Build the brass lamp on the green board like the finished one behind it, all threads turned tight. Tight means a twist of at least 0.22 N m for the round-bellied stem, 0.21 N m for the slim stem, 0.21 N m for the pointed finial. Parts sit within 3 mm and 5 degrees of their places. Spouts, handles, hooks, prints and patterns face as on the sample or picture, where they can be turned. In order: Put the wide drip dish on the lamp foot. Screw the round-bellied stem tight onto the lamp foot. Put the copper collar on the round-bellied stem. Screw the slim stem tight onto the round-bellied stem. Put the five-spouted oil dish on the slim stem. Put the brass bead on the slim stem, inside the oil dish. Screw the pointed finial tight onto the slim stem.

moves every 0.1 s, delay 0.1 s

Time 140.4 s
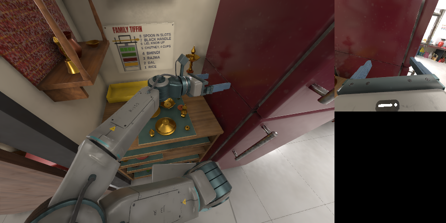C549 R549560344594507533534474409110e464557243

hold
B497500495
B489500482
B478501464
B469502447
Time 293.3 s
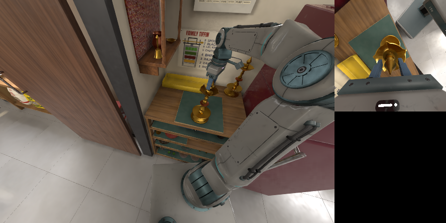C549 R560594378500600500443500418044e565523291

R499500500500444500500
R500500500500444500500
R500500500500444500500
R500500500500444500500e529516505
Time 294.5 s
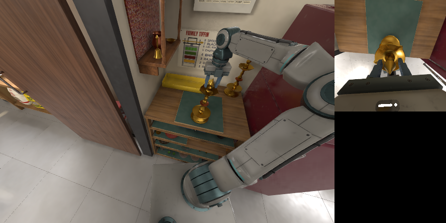C549 R560594378499600500600501491044e592538296

R500500500500500500460
R500500500500500500467
hold
R500500500500513500500
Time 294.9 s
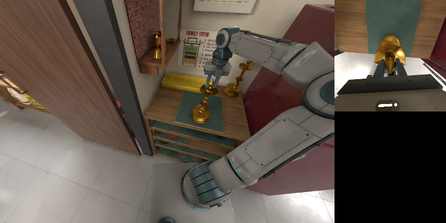C549 R560594378499600500600501491029e592538296

R500500500500535500500
R500500500500550500500
R500500500500555500500e475482493
R500500500500556500500
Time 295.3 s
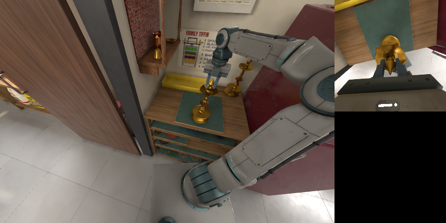C549 R560594378499600500586501449029e585533294

R500500500500556500500
R500500500500556500500
R500500500500556500500
R500500500500556500500e478491498
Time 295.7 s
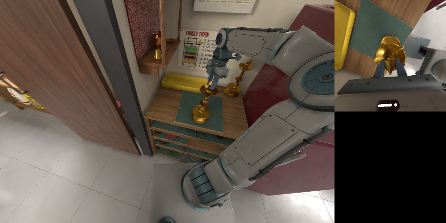C549 R560594378499600500520500402029e574527292

R499500500500556500500
R499500500500556500500
R499500500500556500500
R500500500500556500500
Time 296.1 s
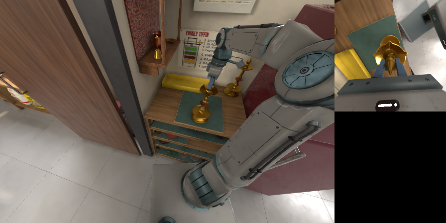C549 R560594378499600500440499420029e564523291

R500500500500556500500e490498501
R499500500500556500500
R500500500500556500500
R499500500500556500500
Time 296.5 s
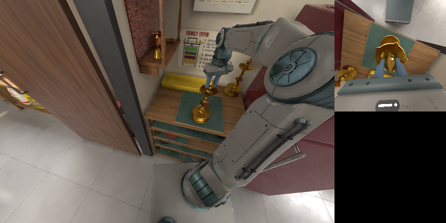C549 R560594378499600500400499491029e558522291

R500500500500556500500
R500500500500556500500
R500500500500556500500
R500500500500556500500e498500501
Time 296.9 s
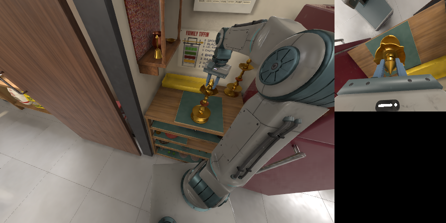C549 R560594378499600500427499568029e554521291

R500500500500556500500
R500500500500556500500
R500500500500556500500
R500500500500556500500
